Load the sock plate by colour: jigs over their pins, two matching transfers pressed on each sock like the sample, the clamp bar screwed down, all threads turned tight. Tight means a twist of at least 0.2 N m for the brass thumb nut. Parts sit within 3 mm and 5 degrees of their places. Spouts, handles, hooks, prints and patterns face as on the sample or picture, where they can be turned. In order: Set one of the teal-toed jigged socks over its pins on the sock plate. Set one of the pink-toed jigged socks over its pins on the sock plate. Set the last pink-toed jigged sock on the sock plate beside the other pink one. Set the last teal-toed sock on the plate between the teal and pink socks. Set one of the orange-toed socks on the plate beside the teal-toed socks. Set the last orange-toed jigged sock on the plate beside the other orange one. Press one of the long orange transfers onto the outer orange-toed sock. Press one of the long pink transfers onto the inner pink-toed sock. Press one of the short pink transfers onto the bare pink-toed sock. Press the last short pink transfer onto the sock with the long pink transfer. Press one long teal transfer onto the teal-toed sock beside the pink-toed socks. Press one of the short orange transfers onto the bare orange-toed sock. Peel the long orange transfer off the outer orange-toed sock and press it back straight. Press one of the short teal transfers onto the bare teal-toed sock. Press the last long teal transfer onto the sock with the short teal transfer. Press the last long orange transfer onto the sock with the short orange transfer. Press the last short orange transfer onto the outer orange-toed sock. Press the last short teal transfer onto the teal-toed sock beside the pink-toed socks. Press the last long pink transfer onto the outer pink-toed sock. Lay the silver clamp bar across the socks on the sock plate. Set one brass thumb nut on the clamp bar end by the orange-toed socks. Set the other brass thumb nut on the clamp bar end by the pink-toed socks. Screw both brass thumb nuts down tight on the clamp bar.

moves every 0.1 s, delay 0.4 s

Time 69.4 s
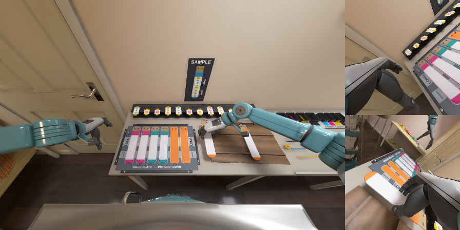C550 R545638327500600500400500502040t515518625i521573626m504573625e613570276 L422616317500600500500500400096t515512623i521394624m504394625e367540251 E500550

R451504499e467506517
R461510499500499500500
R472515499
R481516499
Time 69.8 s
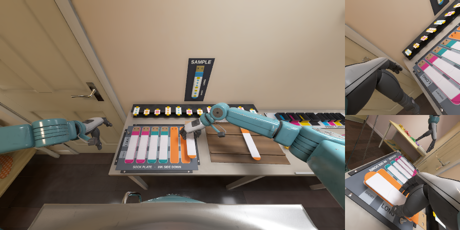C550 R521638327500600500400500501040t515518625i521573626m504573625e600575284 L422616317500600500500500400096t515512623i521394624m504394625e367540251 E500550

R487514499
R492509499
R497504500
R499501500
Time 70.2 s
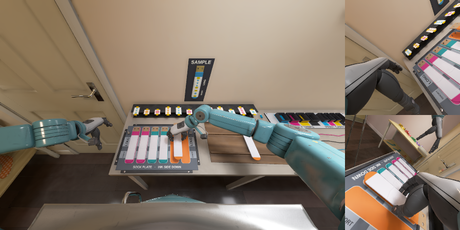C550 R505643326500600499400500500040t515518625i521573626m504573625e587578290 L422616317500600500500500400096t515512623i521394624m504394625e367540251 E500550

R500500500
hold
hold
R500501500
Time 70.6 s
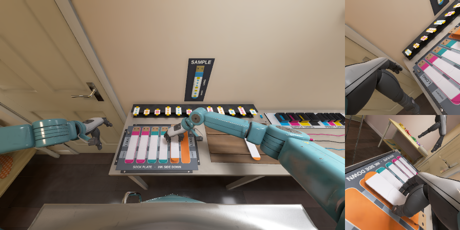C550 R503646326500600500400500500040t515518625i521573626m504573625e583580290 L422616317500600500500500400096t515512623i521394624m504394625e367540251 E500550

R499502500499501500500
R499505501
R499507501498500500500
R500509500499500500500
R500509500
R500507500
R500505500
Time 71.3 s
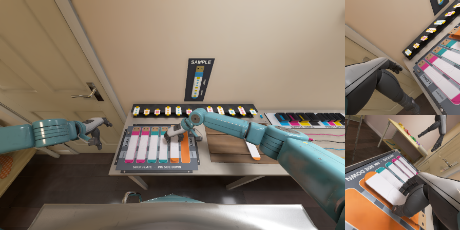C550 R502647326500600499400500501040t515518625i521573626m504573625e583581290 L422616317500600500500500400096t515512623i521394624m504394625e367540251 E500550

hold
hold
hold
Rt500505499i499497499m500498499
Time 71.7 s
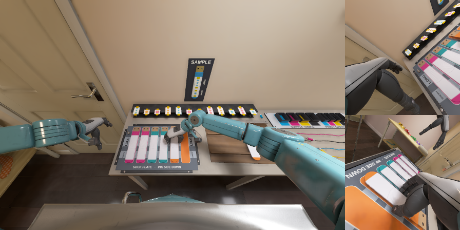C550 R502651326500600498400500501040t515518625i521573626m504573625e581582289 L422616317500600500500500400096t515512623i521394624m504394625e367540251 E500550

Rt499500500i500499500m500499500
Rt500499500i500501500m500501500
Rt500499500i500502500m500502500
Rt500498500i500503500m500503500
Rm500503500
Ri500503500
